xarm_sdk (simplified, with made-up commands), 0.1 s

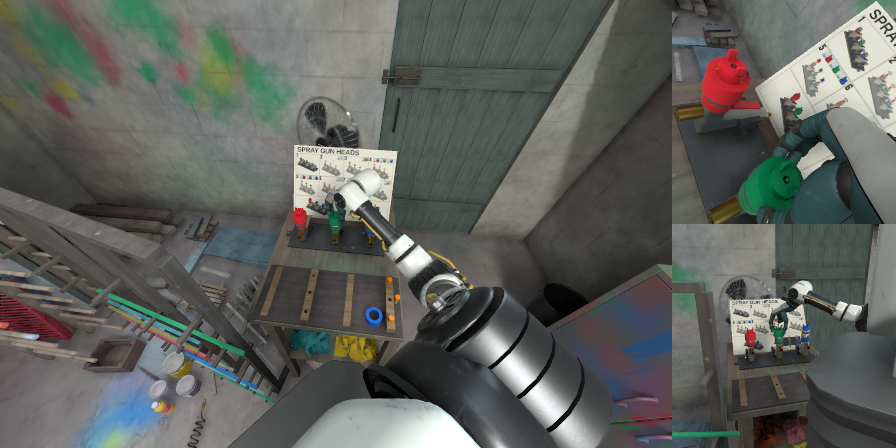R 516 -437 972, 3 7 -100, 99 -12 3, 44, tips 15 15 124, 24 73 126, 7 75 126, -10 43 56, -22 42 51. Base. Head -40 45. Camera 55 -57 1538, 54 -45 -71, -64 -77 0
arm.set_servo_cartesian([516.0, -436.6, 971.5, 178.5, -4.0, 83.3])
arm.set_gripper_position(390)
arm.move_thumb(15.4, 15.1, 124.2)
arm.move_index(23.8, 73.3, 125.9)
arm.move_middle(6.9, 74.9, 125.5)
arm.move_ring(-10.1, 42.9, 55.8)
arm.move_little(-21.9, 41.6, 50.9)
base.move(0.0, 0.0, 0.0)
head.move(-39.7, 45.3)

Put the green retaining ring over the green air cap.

arm.set_servo_cartesian([515.6, -436.4, 971.1, 178.6, -4.0, 82.8])
arm.set_gripper_position(257)
arm.move_thumb(16.6, 35.2, 120.4)
arm.move_index(23.0, 62.4, 123.6)
arm.move_middle(6.8, 66.3, 123.4)
arm.move_ring(-10.4, 42.3, 56.1)
arm.move_little(-21.5, 41.6, 50.9)
base.move(0.2, 0.0, 0.0)
